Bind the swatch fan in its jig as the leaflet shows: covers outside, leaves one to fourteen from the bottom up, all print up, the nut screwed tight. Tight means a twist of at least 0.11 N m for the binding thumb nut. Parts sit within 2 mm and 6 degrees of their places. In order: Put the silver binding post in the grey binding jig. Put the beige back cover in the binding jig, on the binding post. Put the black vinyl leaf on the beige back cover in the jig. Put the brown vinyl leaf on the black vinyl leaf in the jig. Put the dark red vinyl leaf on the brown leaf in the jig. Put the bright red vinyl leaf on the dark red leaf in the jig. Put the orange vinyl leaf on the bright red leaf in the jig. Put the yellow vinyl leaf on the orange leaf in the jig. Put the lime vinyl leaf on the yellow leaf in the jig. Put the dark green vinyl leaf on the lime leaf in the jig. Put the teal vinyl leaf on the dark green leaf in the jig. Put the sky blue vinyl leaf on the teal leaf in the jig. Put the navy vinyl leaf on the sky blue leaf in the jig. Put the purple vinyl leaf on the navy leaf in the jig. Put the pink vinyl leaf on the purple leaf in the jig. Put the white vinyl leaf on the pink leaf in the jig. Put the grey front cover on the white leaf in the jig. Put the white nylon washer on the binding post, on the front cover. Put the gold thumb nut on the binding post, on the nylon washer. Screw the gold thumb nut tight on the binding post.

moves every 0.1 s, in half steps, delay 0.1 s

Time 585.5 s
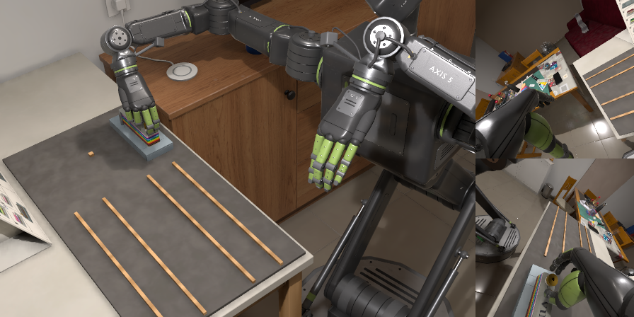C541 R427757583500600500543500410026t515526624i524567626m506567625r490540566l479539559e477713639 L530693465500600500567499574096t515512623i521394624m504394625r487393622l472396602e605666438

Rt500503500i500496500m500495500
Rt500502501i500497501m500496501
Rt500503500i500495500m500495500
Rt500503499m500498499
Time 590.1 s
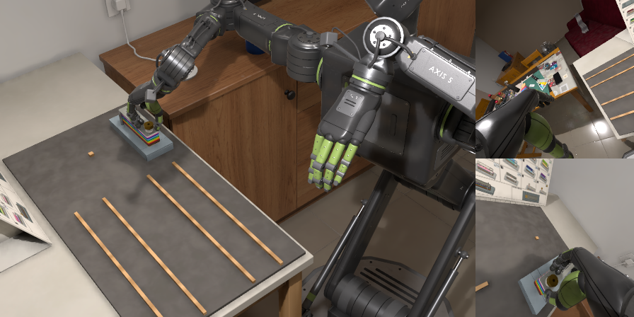C541 R427757583500600500405500530036t515521624i524572625m506572625r490540565l479539559e486713645 L530693465501600500567499574096t515512623i521394624m504394625r487393622l472396602e605665438

R502498501500406498500e572514540
R502498501498406500500e561500530
R502498500498410500500e540470521
R502498500500416500500
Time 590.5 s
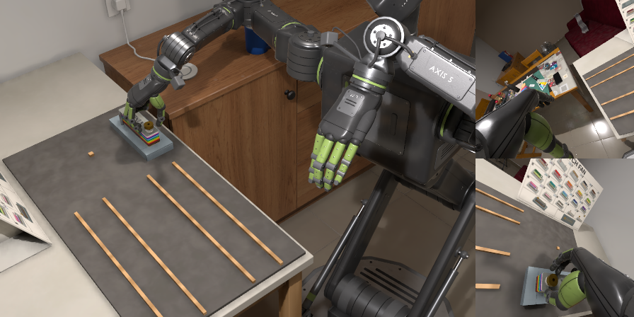C541 R427757583500600501407501464036t515521624i524572625m506572625r490540566l479539559e497711652 L530693466500600500567499574096t515512623i521394624m504394625r487393622l472396602e605665438

R500498500500418498500
R500498498498418499500
R500498498498412499500e470516487
R502498500500408500500
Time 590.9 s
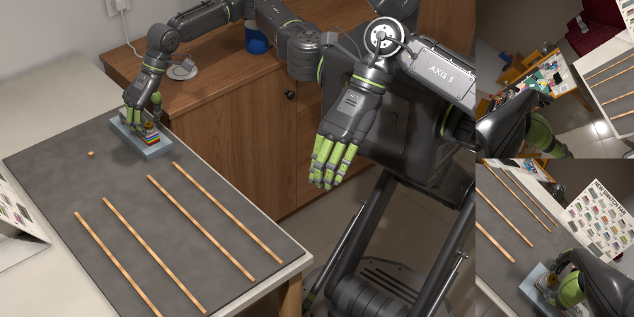C541 R427757583500600500446500416036t515521624i524572625m506572625r490540566l479539559e495711650 L530693465500600500567499574096t515512623i521394624m504394625r487393622l472396602e605666438

R501496498500404500500
R501496498500398498500
R501498498500404498500
R501498498500416500500
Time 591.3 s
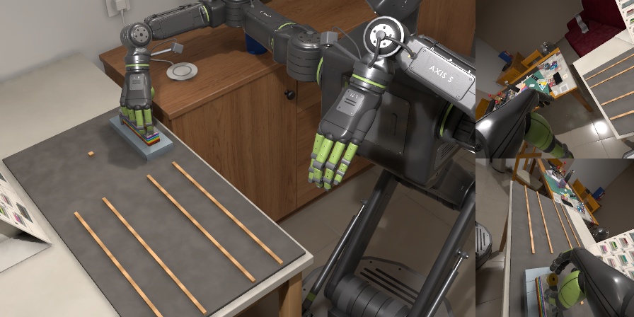C541 R427757583500600500516500401036t515521624i524572625m506572625r490540566l479539559e481712643 L530693465500600500567499574096t515512623i521394624m504394625r487393622l472396602e605666438

R502498500502438500500
R502498500502458500500
R502498500502478500500
hold
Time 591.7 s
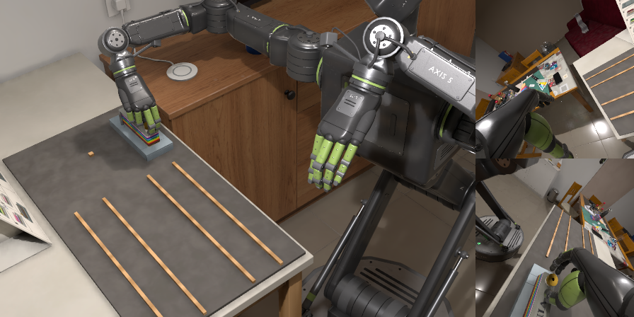C541 R427757583500600500555500416036t515521624i524572625m506572625r490540566l479539559e474711637 L530693465500600500567499574096t515512623i521394624m504394625r487393622l472396602e605666438

R502498500500498500500
hold
hold
hold
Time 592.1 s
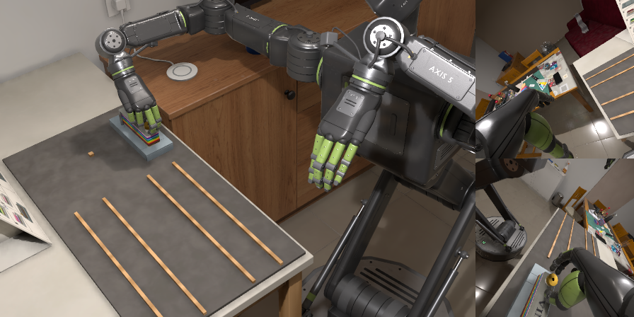C541 R427757583500600500556500417036t515521624i524572625m506572625r490540566l479539559e474711637 L530693465500600500567499574096t515512623i521394624m504394625r487393622l472396602e605666438

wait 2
Rt500511500i500489500m500489500
Rt501507499i500497499m500497499
Rt500503500i500497500m500497500
Rt500499500i500497500m500498500
Rt501512498i499492499m500492499r500500499l500500499
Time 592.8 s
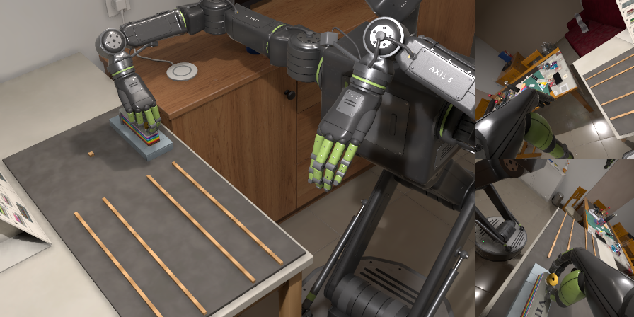C541 R427757583500600500556500417024t515528624i524567625m506567625r490540566l479539559e474711637 L530693465501600500567499574096t515512623i521394624m504394625r487393622l472396602e605666438

Rt503524492i498486496m499487495r500500497l500500497
Rt504532487i498485494m499485493l501500497
Rt503528488m499487494r500500497
Rt503528489i498484495r500500497l501501498
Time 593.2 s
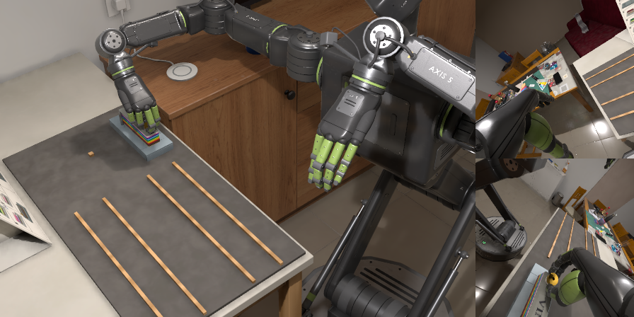C541 R427757583500600500556500417016t515531623i523563625m506562624r490540563l479539557e474711637 L530693465501600500567499574096t515512623i521394624m504394625r487393622l472396602e605666438

Rt503526490i497485495l501501498
R504496499500506500500t504525490m500488495r500500497l500500498
R502498500500518500500t503518494i498489496m500492497r500500497l500500498
R502498500500536500500t503513496i499492497m500495498l500500498
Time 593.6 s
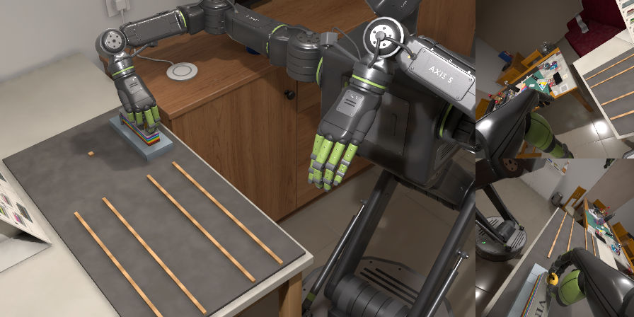C541 R427757583500600500555500416016t514531623i523562625m506562624r490540561l479540555e474711637 L530693465501600500567499574096t515512623i521394624m504394625r487393622l472396602e605666438

R502498500500556502500t503512497i499492498r500501497l500501498e541512531
R502498500500576502500t503512497i499493498m500496499l500501498
R502498500499590502500
R502498500499596502500t502514496r500501499l500501499e570504542
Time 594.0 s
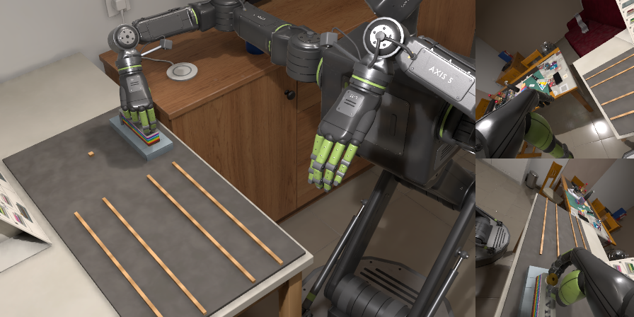C541 R427757583500600500508500400017t515530624i523562625m506562624r490541557l479541552e486713646 L530693465500600500567499574096t515512623i521394624m504394625r487393622l472396602e605666438

R502498500500598502500t502516495i499492498m500494498r499502499
R501500498498594500500t502518494i499491497m500492497
R501498498498588500500
R501498498500582502500t503519494i498490497m500491497e523478511
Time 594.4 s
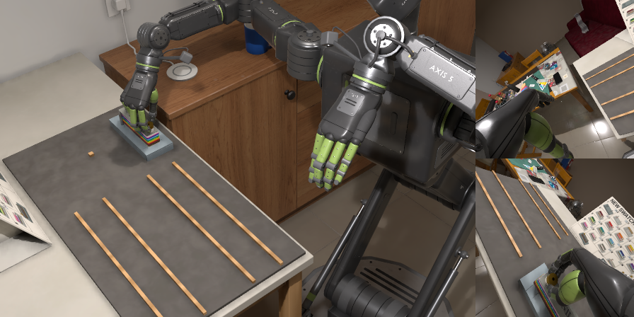C541 R427757583500600500448500415017t514530624i524562625m506562625r490542556l478541551e496711651 L530693465500600500567499574096t515512623i521394624m504394625r487393622l472396602e605665438

R501498498500582502500r500501500e504492501
R501498498498582500500e491506496
R500498498498584500500
R500498498500590500500t504518495m499493497
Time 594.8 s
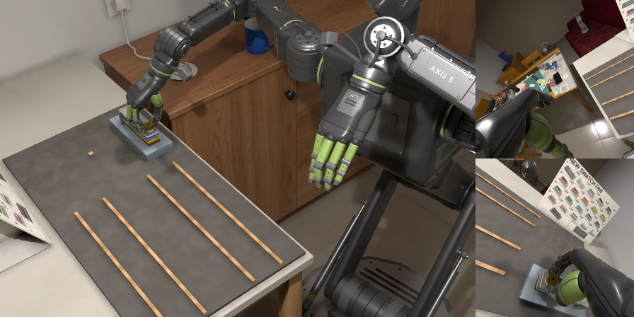C541 R427757583500600499405500468016t514530624i523562625m507561625r490543556l478542551e496709651 L530693465500600500567499574096t515512623i521394624m504394625r487393622l472396602e605665438

R499498496500592500500t504517495i499491497
R499498496500586502500t504516495
R500498498502572501500t503515495m500494497
R501498498502550500500t503515496m500494498
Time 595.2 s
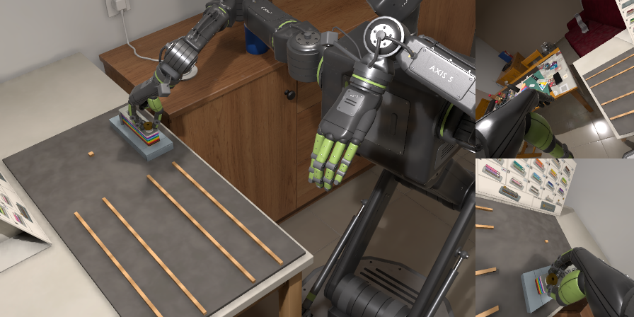C541 R427757583499600498405499530016t515530624i524562625m506561625r490543556l478542551e484708644 L530693465500600500567499574096t515512623i521394624m504394625r487393622l472396602e605665438

R501498498501532498500m500495498
hold
R502498500
Rt502511497i499494498m500496499
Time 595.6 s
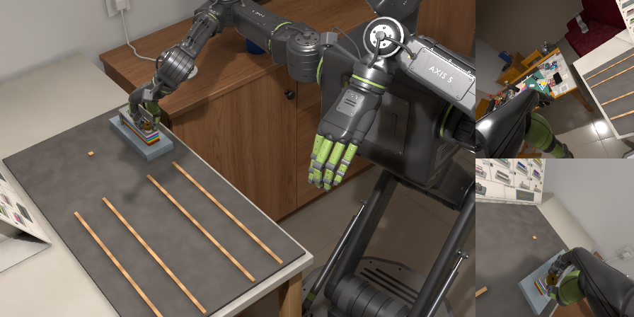C541 R427757583500600499412500548017t515530624i524562625m506561625r490543556l478542551e480708641 L530693465500600500567499574096t515512623i521394624m504394625r487393622l472396602e605665438

Rt502510497m500497499
Rt501506498i499496499m500498499
Rt500501500i500499500m500499500
Rt500498500i500502500m500501500
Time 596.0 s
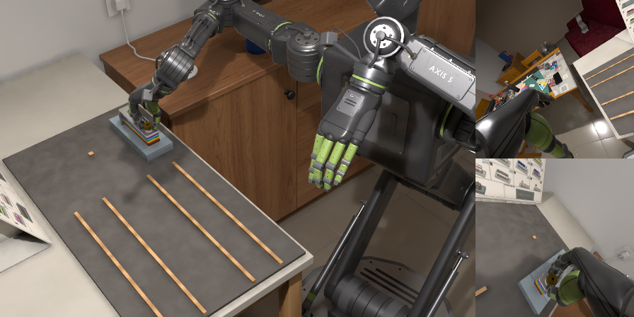C541 R427757583500600499412500548018t515529624i524563625m506562625r490543556l478542551e480708641 L530693465500600500567499574096t515512623i521394624m504394625r487393622l472396602e605665438

Rt500497500i500504500m500504500
Rt500493500i500508500m500509500r500499501l500499501
Rt501492500i500508500m500510500r500500503l501498503
Rt501495500i500505500m500506500r500499504l501498505
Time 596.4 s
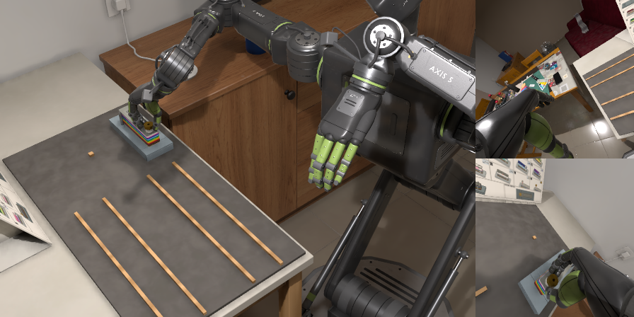C541 R427757583500600499412500548029t514524624i524568626m506568625r490542557l478541551e480708641 L530693465500600500567499574096t515512623i521394624m504394625r487393622l472396602e605665438

Rr500499503l500499503
Rt500501500r500497504l500500502
Rr500498504l500500502
R502498500500496500500
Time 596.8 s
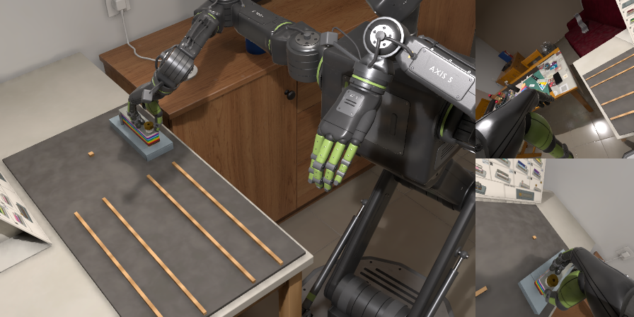C541 R427757583500600499412500548035t515522624i524572625m506572625r490540562l478539556e480708641 L530693465500600500567499574096t515512623i521394624m504394625r487393622l472396602e605665438

R502498500500486500500r500500502e511506510
R502498500500470500500r500500502l501500502
R502496500500448500500r500500502
R502498501500428500500
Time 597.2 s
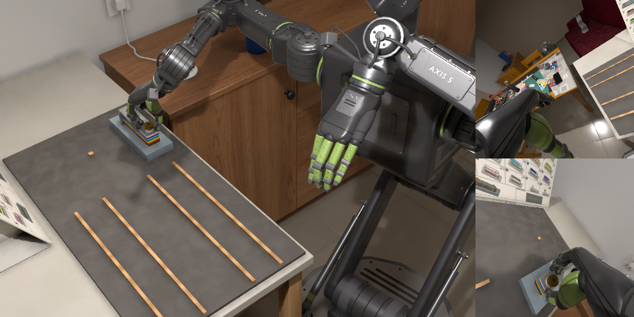C541 R427757583500600499406500533035t515522624i524572625m506572625r490540565l479539558e482709643 L530693465501600500567499574096t515512623i521394624m504394625r487393622l472396602e605665438

R502498501500414500500l500500501e567502537
R502498501500408500500l500500501
R502498500500412500500e544474518
R502496500500422500500e527458510
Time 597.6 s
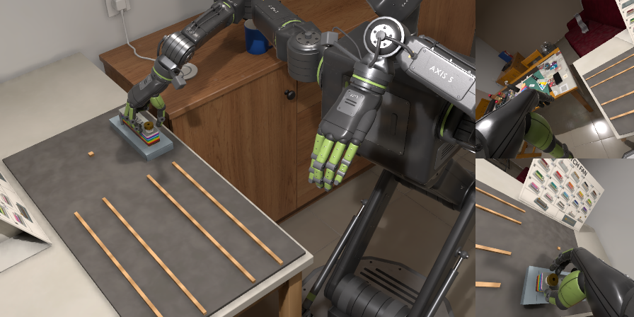C541 R427757583500600500407501463035t515522624i524572625m506572625r490540566l479539559e497707651 L530693466500600500567499574096t515512623i521394624m504394625r487393622l472396602e605665438

R500496500498426499500
R500498498498424499500
R500498498498424500500e484524496
R502498500500416500500
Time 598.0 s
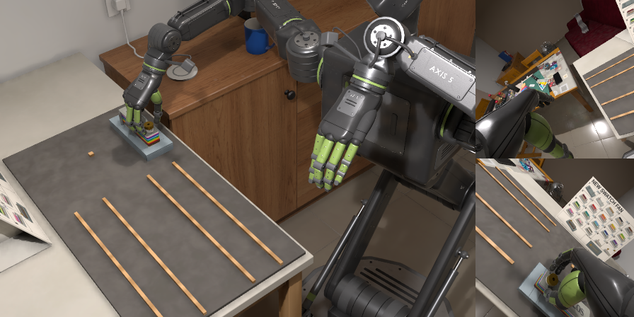C541 R427757583500600500441500419035t515522624i524572625m506572625r490540566l479539559e497706651 L530693465500600500567499574096t515512623i521394624m504394625r487393622l472396602e605665438

R502498500502408500500
R501498498501402498500
R501498498500398498500
R501498498500404498500
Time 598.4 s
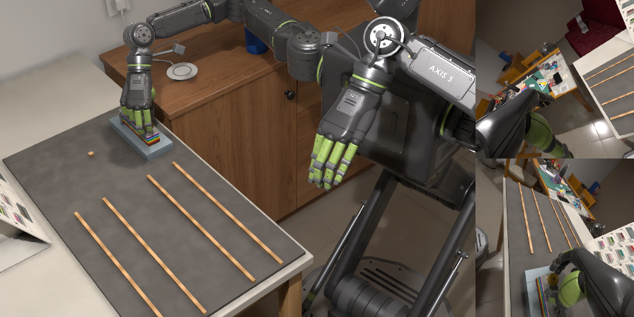C541 R427757583500600500509500400035t515522624i524572625m506572625r490540566l479539559e484709645 L530693465500600500567499574096t515512623i521394624m504394625r487393622l472396602e605665438

R501498498500418500500
R502498500500438500500
R502498500502458500500
R502498500502478500500
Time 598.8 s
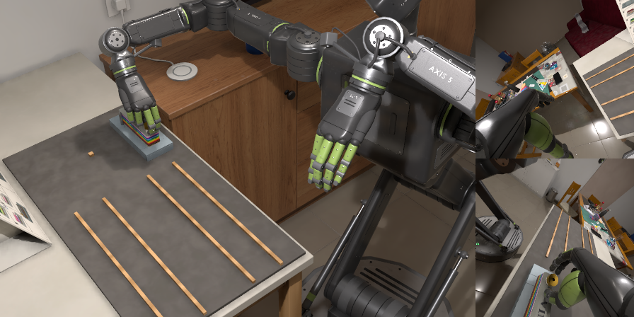C541 R427757583500600500555500416035t515522624i524572625m506572625r490540566l479539559e474709637 L530693465500600500567499574096t515512623i521394624m504394625r487393622l472396602e605665438

hold
hold
hold
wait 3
R502496500t500511500i500489500m500489500
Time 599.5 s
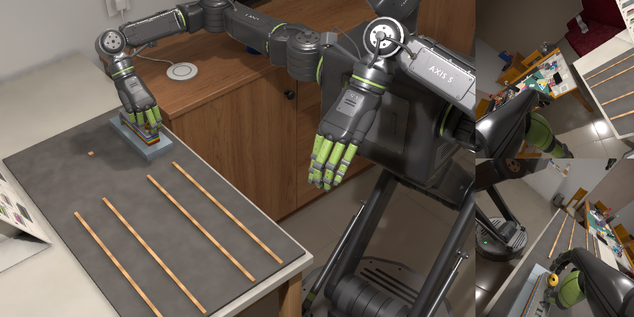C541 R427757583500600500557500418035t515522624i524572625m506572625r490540566l479539559e474709636 L530693465500600500567499574096t515512623i521394624m504394625r487393622l472396602e605665438

Rt500507499i499496499m500496499
Rt500503500i500496500m500497500
Rt500503500i500496500m500496500
Rt501510498i499493499m500494499r500500499l500500499
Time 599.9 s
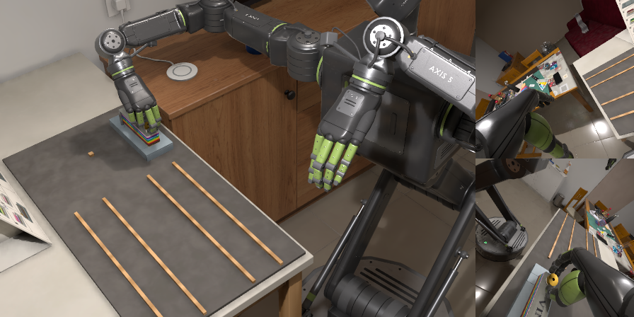C541 R427757583500600500557500418023t515528624i524566625m506567625r490540566l479539559e474709636 L530693465501600500567499574096t515512623i521394624m504394625r487393622l472396602e605665438

Rt502522493i498488497m499488496r500500497l500500497
Rt502525490i498488495m499488494l501500497
Rt502521492i499489496m499490496r500500497
Rt502521493i498488496m500489496r500500497l501501498
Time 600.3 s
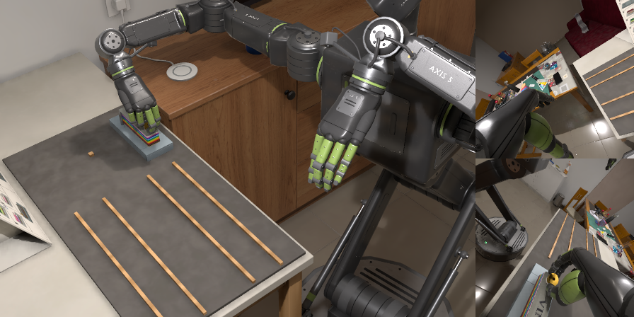C541 R427757583500600500557500418015t515532623i524562625m506563625r490540563l479539557e474709636 L530693465501600500567499574096t515512623i521394624m504394625r487393622l472396602e605665438

Rl501501498
R502496500500506500500r500500497l500500498
R502498500500516500500t502519493i498490497m500490496r500500497l500500498
R502498500500534500500t502518494i499491497m500491496l500500498e524504523
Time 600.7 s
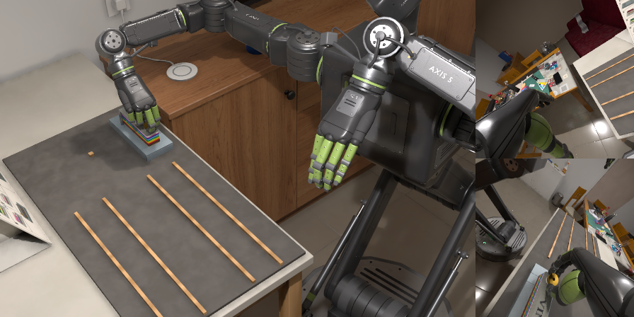C541 R427757583500600500553500415016t515532624i524562625m506563625r490540560l479540554e475709637 L530693465501600500567499574096t515512623i521394624m504394625r487393622l472396602e605665438

R504498499500556502500t502516495m500492497r500501498l500501498
R502498500500576502500t502515495i499492497m500493497r500501498l500501498
R502498500500590502500i498493498e563498546
R502498500500596502500t502514495r500501499l500501499
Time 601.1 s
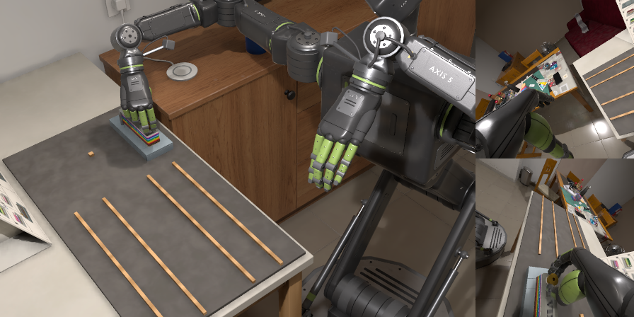C541 R427757583500600501502501400016t515531624i524562625m506563625r490540557l478541552e486709646 L530693465500600500567499574096t515512623i521394624m504394625r487393622l472396602e605666438

R502498500499598502500t502514496
R502498500499594502500t502515495i498492497r499502499e554478526
R501498498500584502500t502516495i498491497m500492497
R500498498500578500500t502517495
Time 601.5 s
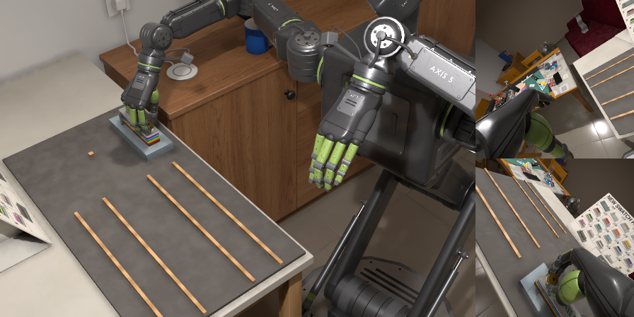C541 R427757583500600500444500417016t515531624i524562625m506563625r490542556l478542551e496706651 L530693465500600500567499574096t515512623i521394624m504394625r487393622l472396602e605666438

R500498500498576500500t502518494r500501499e511478501
R501498498500576502500e500500502
R501498498500578502500t502517494
R500498498500584502500
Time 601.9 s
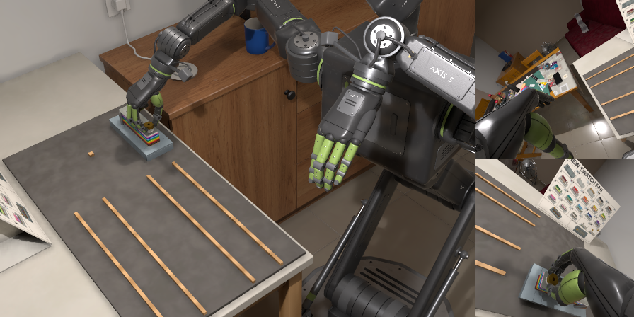C541 R427757583500600500405500468016t515532624i524562625m506563625r490543556l478542551e497703651 L530693465500600500567499574096t515512623i521394624m504394625r487393622l472396602e605665438

R500498498500592500500
R500496498500588502500e436514469
R500496498500578502500
R500496498500558500500
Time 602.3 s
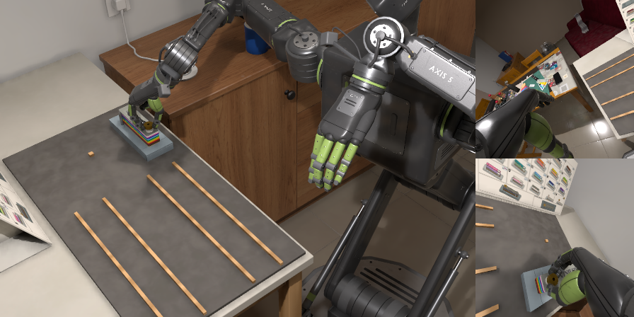C541 R427757583500600499403500523016t515532624i524562625m506563625r490543556l478542551e488704647 L530693465500600500567499574096t515512623i521394624m504394625r487393622l472396602e605665438

R500498500500538500500
R502498500500520500500
R502496500
hold
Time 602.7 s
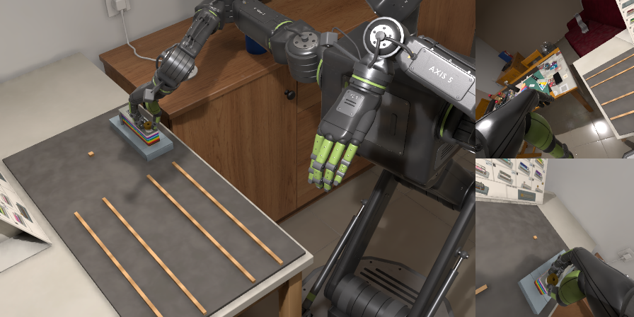C541 R427757583500600499412500547016t514532624i524562625m506563625r490543556l478542551e480706642 L530693465500600500567499574096t515512623i521394624m504394625r487393622l472396602e605666438

hold
Rt503514496i499493498m499493497
Rt501505499i500497499m500497499
Rt500499500i500501500m500501500
Rt500497500i500503500m501503500
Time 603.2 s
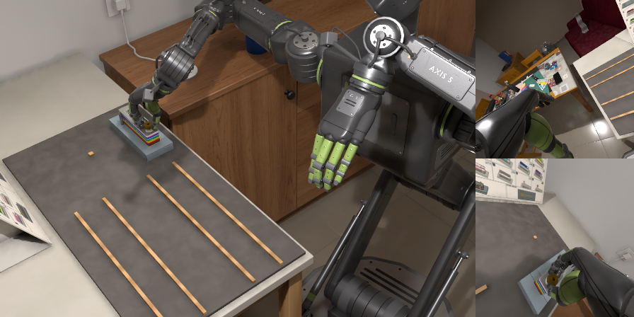C541 R427757583500600499411500546017t515531624i524562625m506563625r490543556l478542551e480706642 L530693465500600500567499574096t515512623i521394624m504394625r487393622l472396602e605666438

Rt500496500i499505500m500505500
Rt500492500i500509500m500509500r500499502l500500502
Rt500493500i500507500m500506500r500498506l500499504
Rt500496500r500499505l501497505
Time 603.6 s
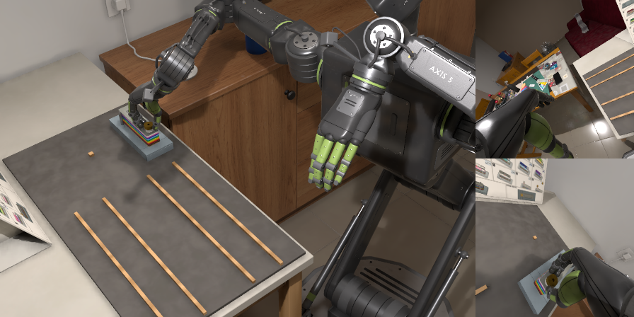C541 R427757583500600499411500547027t514526624i524568625m506568625r490543556l478542551e480706642 L530693465500600500567499574096t515512623i521394624m504394625r487393622l472396602e605666438

Rr500499503l501498505
Rr500498504l500500503
Rl500500503
R502498500502490500500r500499503
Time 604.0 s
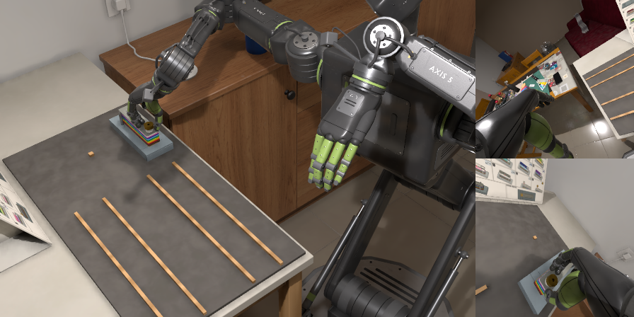C541 R427757583500600499411500547035t514522624i524572625m507572625r490540562l478539557e480706642 L530693465500600500567499574096t515512623i521394624m504394625r487393622l472396602e605666438

R502498500502476500500r500500502
R502498500500458500500l501500501
R502498500500438500500r500501501e554494536
R504498501500420498500r500501501
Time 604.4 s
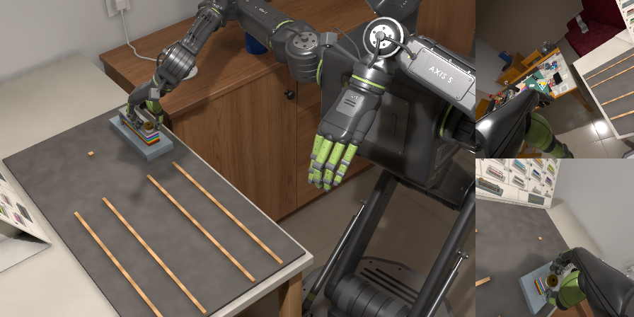C541 R427757583500600500405500530035t514522624i524572625m507572625r490539565l478539559e484704645 L530693465501600500567499574096t515512623i521394624m504394625r487393622l472396602e605666438

R504498499500410498500
R502498501498412500500e550470518
R500498500498420500500e533456508
R500496500498426500500
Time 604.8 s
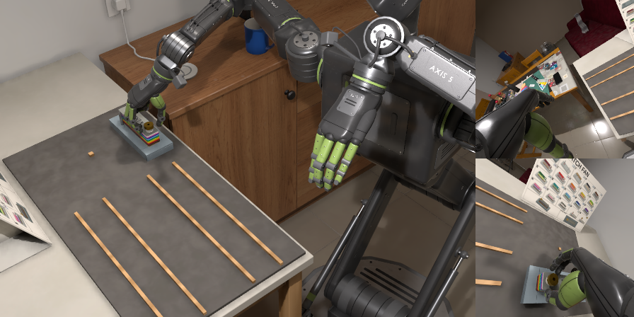C541 R427757583501600500408501461035t514522624i524572625m507572625r490540566l479539560e498698651 L530693465500600500567499574096t515512623i521394624m504394625r487393622l472396602e605666438

R500496498498430500500
R500498498498430499500
R500500498500426498500
R500498500500418500500
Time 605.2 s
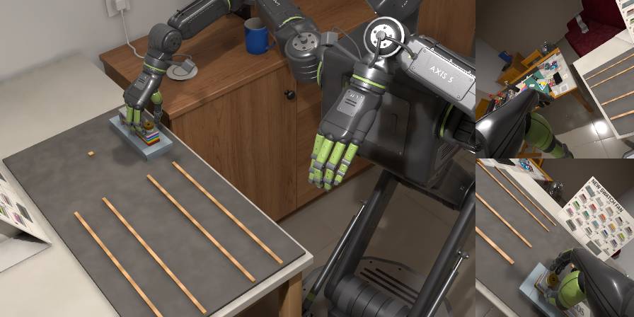C541 R427757583501600500440500420035t514522624i524572625m507572625r490540566l479539560e496701650 L530693465500600500567499574096t515512623i521394624m504394625r487393622l472396602e605666438

R501498498500410500500
R501498498500406500500
R501496498500406500500
R501496498501416498500
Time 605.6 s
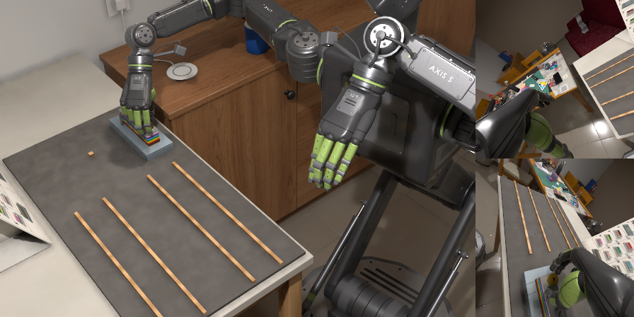C541 R427757583500600500503500400035t514522624i524572625m507572625r490540566l479539560e484707644 L530693465500600500567499574096t515512623i521394624m504394625r487393622l472396602e605666438

R501498498501430498500
R502498500502450500500
R502498500500470500500
R502498500500486500500
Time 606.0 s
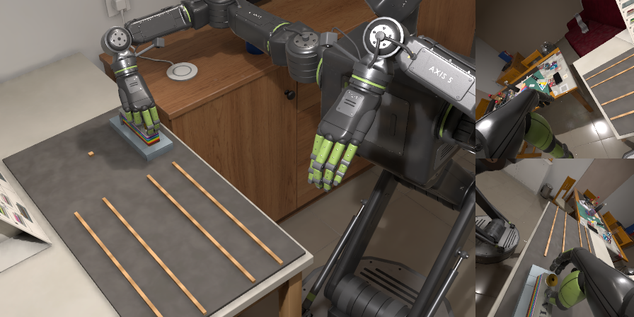C541 R427757583500600500548500412035t514522624i524572625m507572625r490540566l479539560e475708638 L530693465501600500567499574096t515512623i521394624m504394625r487393622l472396602e605666438

hold
hold
hold
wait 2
Rt501511500i500489500m500489500
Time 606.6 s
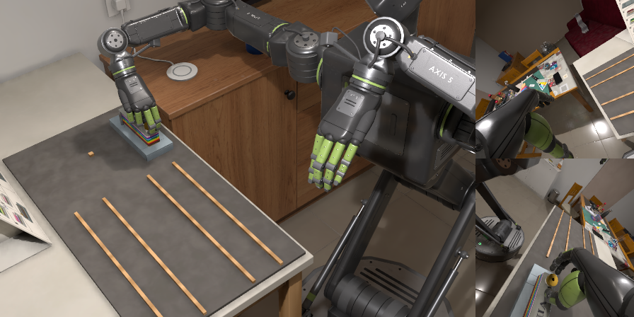C541 R427757583500600500551500414035t514522624i524572625m507572625r490540566l479539560e475708638 L530693465500600500567499574096t515512623i521394624m504394625r487393622l472396602e605666438

Rt501507499i499497500m500496499r500500499l500500499
Rt500502500i500497500m500497500r499500500l500499500
Rt500500499i500499500m500499500r499500500
Rt501513497i499491498m499492498r500500499l500500499
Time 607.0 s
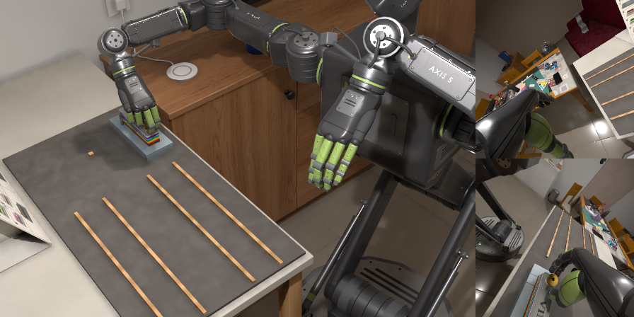C541 R427757583500600500551500414024t515527624i524567625m507566625r490540566l479539560e475708638 L530693465501600500567499574096t515512623i521394624m504394625r487393622l472396602e605666438

Rt503526492i498486496m499486495r501500497l501500497
Rt503530488i498485494m499485493
Ri498486495r500500497l501501497
Rt503528488i498485495m499485493r500500497
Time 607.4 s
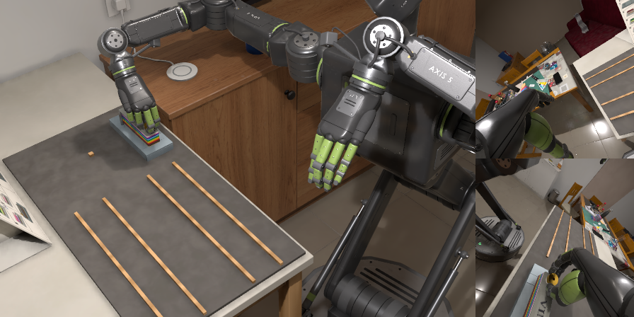C541 R427757583500600500551500414015t516532623i524562624m506563624r491540563l479539557e475708638 L530693465501600500567499574096t515512623i521394624m504394625r487393622l472396602e605666438

Rl500500498
R504498499500506500500t502526489i498486495m500486494r500500497l500500498
R502498500500516500500t502523491i498487495m501488495l500500498
R502498500500534502500t501521492i498488496m501490496r500501497l500501498
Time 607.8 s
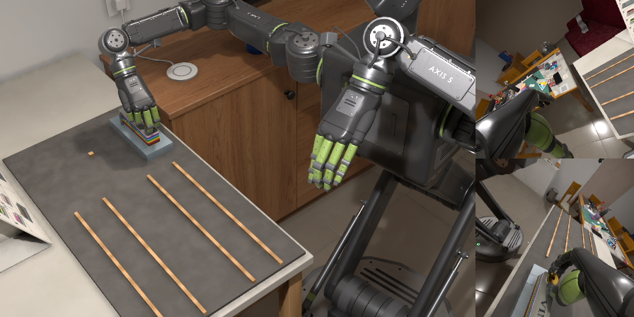C541 R427757583500600500548500412014t515533623i524563625m505562624r491540560l479540554e475708638 L530693465501600500567499574096t515512623i521394624m504394625r487393622l472396602e605666438

R504498499500556502500t502519493i497489496m500490496l500501498e542500535
R504498499500576502500t502518494i497490497m500491497l500501498
R502500500500590502500t503517495i498491498m500492497r499501498
R502500500500596502500t502514496i498492498m500493498l500501499
